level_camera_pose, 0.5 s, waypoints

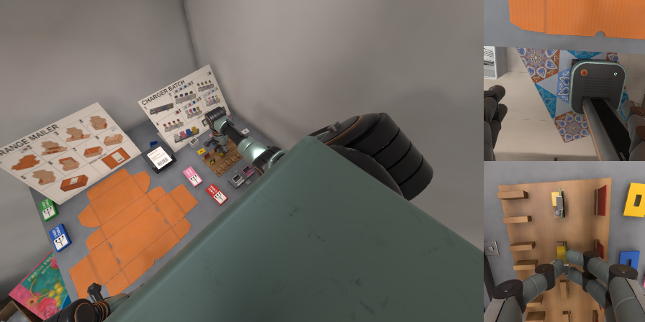R -104 754 502, 0 100 0, -69 0 72, 0, tips 0 -8 145, 12 10 146, -12 9 147. L -332 676 -110, 0 100 0, 72 0 69, 126, tips 0 75 145, 12 -74 147, -12 -74 147. Base. Camera 816, 0 87 50, 100 0 0
R474688375500600500431500572000t500500500i500500500m500500500 L417669222500600500572500569126t500500500i500500500m500500500 B500500500

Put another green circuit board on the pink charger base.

R483680368500600500431500572000t500509496i500494498m500491497
